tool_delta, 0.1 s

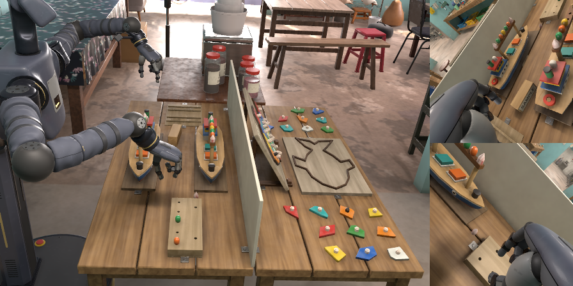R -103 771 1174, 0 100 0, 96 0 30, 16, tips 15 25 124, 15 69 125, 6 43 74, -10 40 66, -21 39 60. L -235 672 1760, 0 100 0, -84 0 55, 47, tips 15 -4 124, 15 -89 125, 7 -43 74, -10 -40 66, -21 -39 59. Camera 914, 3 48 88, 100 -6 0

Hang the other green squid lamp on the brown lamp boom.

R450506512t500500500i501499500m500500500r500500500l500500500 L500500500500500500499t500500500i500500500m500500500r500499499l500500500
